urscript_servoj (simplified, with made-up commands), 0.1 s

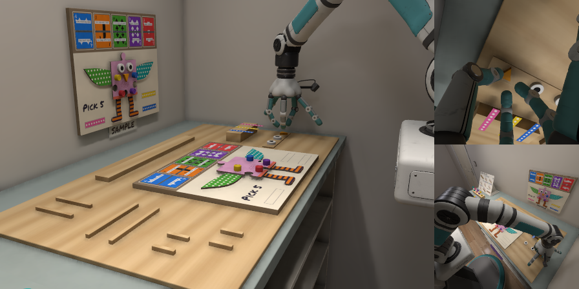R joints 42 40 86 0 55 -107, 516 -404 53, 0 0 -100, 42 91 0, 26, tips 0 -21 147, 113 -37 129, 12 17 147, -12 17 147, -113 -37 129. Torso joints 642. Base. Camera 174 867 336, 40 -88 -27, -91 -42 0
servoj([0.7256, 0.6916, 1.4938, -0.0001, 0.9559, -1.8615])
rq_move(213)
set_thumb([0.000, -0.021, 0.147])
set_index([0.113, -0.037, 0.129])
set_middle([0.012, 0.017, 0.147])
set_ring([-0.012, 0.017, 0.147])
set_little([-0.113, -0.037, 0.129])
set_torso([0.642])
set_base([0.000, 0.000, 0.0000])

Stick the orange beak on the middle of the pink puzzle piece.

servoj([0.7229, 0.7196, 1.4949, -0.0003, 0.9290, -1.8107])
set_index([0.113, -0.037, 0.130])
set_middle([0.013, 0.017, 0.147])
set_ring([-0.013, 0.017, 0.147])
set_little([-0.113, -0.036, 0.129])
set_base([0.000, 0.000, 0.0001])
